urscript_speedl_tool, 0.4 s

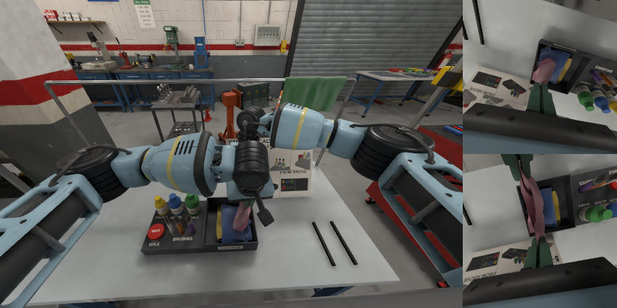R 45 406 397, -7 99 -13, -100 -7 -6, 3. L 52 401 277, 7 96 26, -99 9 -6, 3. Base. Camera 1454, 0 62 79, 100 0 0

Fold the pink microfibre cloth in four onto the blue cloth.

speedl(in_tool([-0.007, 0.052, 0.059, 0.05, 0.01, 0.01]), a=5) # right
rq_move(248) # right
speedl(in_tool([0.011, 0.061, 0.052, -0.07, 0.00, 0.02]), a=5) # left
rq_move(247) # left
set_base([0.000, 0.000, 0.000])
